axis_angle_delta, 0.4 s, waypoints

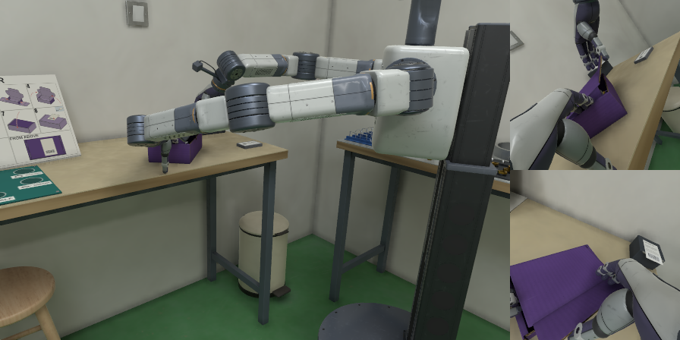R 694 -28 942, 15 19 -97, 77 -64 -1, 96, tips 23 -6 125, 21 106 124, 4 106 125, -13 103 123, -28 105 102. L 712 140 864, 15 -49 -86, -22 83 -51, 96, tips 15 13 123, 22 -108 123, 5 -107 125, -13 -107 122, -28 -103 103. Camera 99 1114 1186, 31 -90 -31, -94 -34 3

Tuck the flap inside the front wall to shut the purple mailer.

right position: 0.1 0.3 5.4; rotation: -0.24 0.12 0.96 7.1; gripper: 9.2; thumb: 0.3 0.5 0.1; index: 0.0 0.0 0.0; middle: -0.1 0.0 0.0; ring: -0.2 -0.6 0.1; little: -0.1 -0.1 0.0
left position: -0.4 0.0 -2.5; rotation: 0.86 0.44 -0.28 4.4; gripper: 9.0; thumb: 0.0 0.0 0.0; index: 0.1 -0.1 -0.1; middle: 0.3 2.9 0.2; ring: 0.0 0.0 0.0; little: 0.0 -0.1 -0.1
